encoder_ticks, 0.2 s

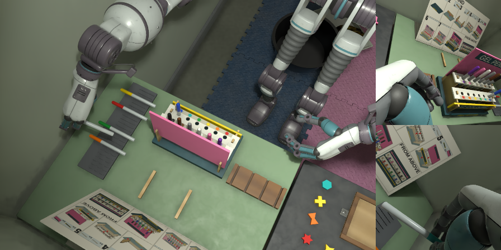R joints 39 32 -4 98 22 -71 -17, 783 -457 192, 20 -37 -91, 95 30 9, 6, tips 22 44 153, 31 70 154, 7 70 154. L joints 0 21 0 133 57 -70 49, 441 86 163, -13 -88 -47, -95 -3 31, 40, tips 21 -28 153, 30 -88 155, 6 -88 154. Torso joints 526. Camera 927 46 1147, -30 -22 -93, -57 82 -1
2490,2417,2004,3160,2298,1243,1852,6,22,44,153,31,70,154,7,70,154,2045,2283,2053,3558,2696,1257,2601,40,21,-28,153,30,-88,155,6,-88,154,526

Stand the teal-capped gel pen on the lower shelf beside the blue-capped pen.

2460,2448,1997,3269,2285,1223,1840,0,24,66,145,30,57,149,7,62,150,2045,2283,2053,3558,2694,1257,2601,40,21,-27,153,30,-88,155,6,-88,154,526
